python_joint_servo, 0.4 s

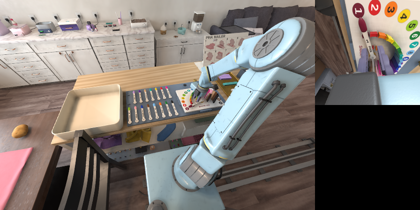R joints 56 24 36 122 -32 48 -125, 417 -179 82, -2 3 -100, 97 25 -1, 22. Torso joints 427. Camera 14 169 608, 61 -13 -78, -20 -98 0
arm.servo_j([0.979, 0.411, 0.630, 2.133, -0.554, 0.842, -2.173])
arm.gripper.move(0.022)
torso.move(0.427)

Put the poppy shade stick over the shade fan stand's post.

arm.servo_j([0.767, 0.371, 0.549, 2.053, -0.514, 0.928, -1.711])
